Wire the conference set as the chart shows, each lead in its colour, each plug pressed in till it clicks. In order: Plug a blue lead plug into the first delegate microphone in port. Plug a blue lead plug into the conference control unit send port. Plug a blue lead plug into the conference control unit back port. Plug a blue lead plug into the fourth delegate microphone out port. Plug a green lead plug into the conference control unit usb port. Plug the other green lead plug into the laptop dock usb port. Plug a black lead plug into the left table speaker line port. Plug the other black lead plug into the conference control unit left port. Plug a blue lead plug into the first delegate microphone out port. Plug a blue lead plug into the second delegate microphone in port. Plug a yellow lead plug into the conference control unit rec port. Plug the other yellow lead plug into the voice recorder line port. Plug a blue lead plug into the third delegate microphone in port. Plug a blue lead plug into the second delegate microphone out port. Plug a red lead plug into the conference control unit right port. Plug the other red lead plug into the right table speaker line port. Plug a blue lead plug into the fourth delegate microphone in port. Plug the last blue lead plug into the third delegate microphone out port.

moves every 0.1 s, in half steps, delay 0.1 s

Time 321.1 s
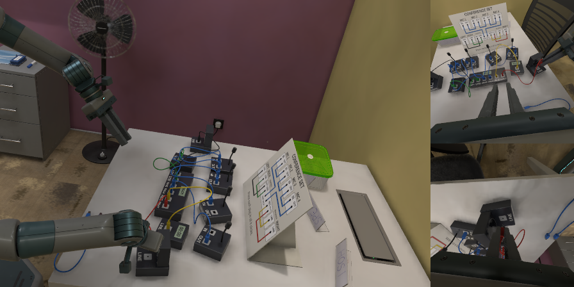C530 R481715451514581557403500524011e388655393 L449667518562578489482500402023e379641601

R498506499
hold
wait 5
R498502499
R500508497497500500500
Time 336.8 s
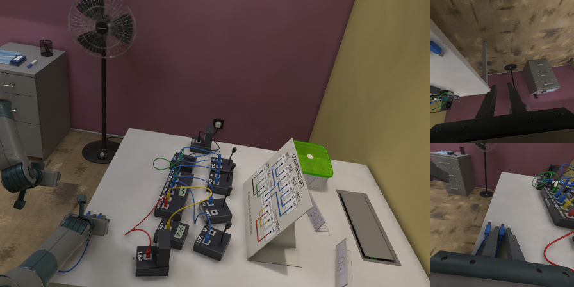C530 R432733494503557582600500496021e415668359 L386710516500558582400500500030e339618507

R498502499500500500479
hold
hold
hold
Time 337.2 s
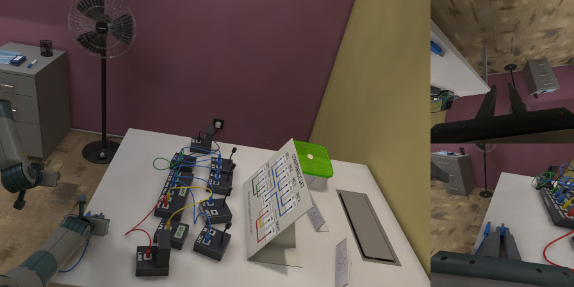C530 R432733494503557582600500496011e414668359 L386710516500557582400500500030e339618507

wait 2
R497494497
R501482496 L503498497
R516452493 L510494488
R537422486500498500500 L521490474
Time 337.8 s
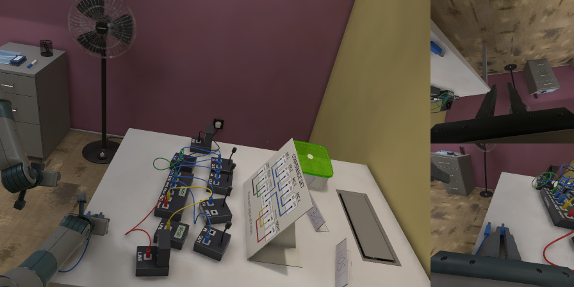C530 R433732494503557582600500496011e414668359 L386710516500558582400500500030e339618507

R566402479500492500500 L544488449
R585396474500488500500 L568492426e572516450
R600400473500484500500 L587498406502494501500e592528425
R603410475502484501500 L597508396502490501500e601538404
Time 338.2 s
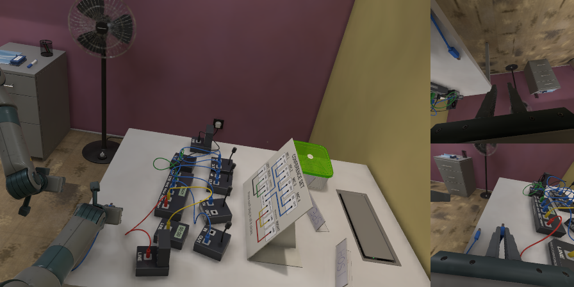C530 R444716491500558582600499500011e425663354 L395709507500557582400500500030e345619502

R599430477502486501500 L600518390500486500500e601546389
R592452482502490501500 L597528393501488498500e594548378
R577484488500494500500 L591538404501492498500
R562508494 L581548419
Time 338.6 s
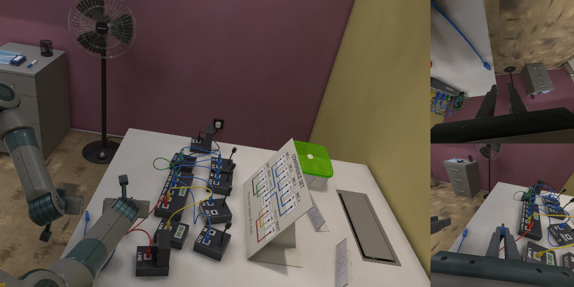C530 R462705487493557582600500508011e440651352 L413713488493557582400500492030e363627484

R541524497 L560552443
R523528501 L536548465
R507520501 L517534483498502499500
R500510500 L505520494
